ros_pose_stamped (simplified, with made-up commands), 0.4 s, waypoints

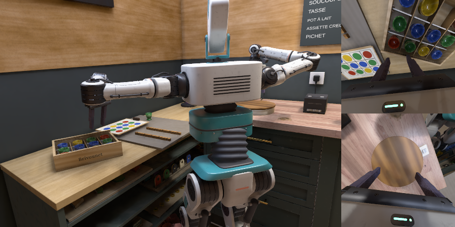R 338 -384 213, 0 0 -100, 0 100 0, 128. L 335 576 118, 24 18 -95, -63 78 -2, 60. Base. Camera -889 473 457, 94 -24 -25, -26 -97 -5
right_pose: {position: {x: 0.3379, y: -0.3836, z: 0.2128}, orientation: {x: 0.000, y: 1.000, z: -0.001, w: 0.000}}
right_gripper: {position: 0.1280}
left_pose: {position: {x: 0.3352, y: 0.5756, z: 0.1182}, orientation: {x: -0.329, y: 0.932, z: 0.042, w: 0.146}}
left_gripper: {position: 0.0597}
base: {forward: 0.0000, left: 0.0000, turn_left: 0.000}

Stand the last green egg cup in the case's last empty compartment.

right_pose: {position: {x: 0.3379, y: -0.3837, z: 0.2128}, orientation: {x: 0.000, y: 1.000, z: 0.000, w: 0.000}}
left_pose: {position: {x: 0.4106, y: 0.5025, z: 0.1241}, orientation: {x: -0.527, y: 0.844, z: 0.037, w: 0.089}}
left_gripper: {position: 0.0607}
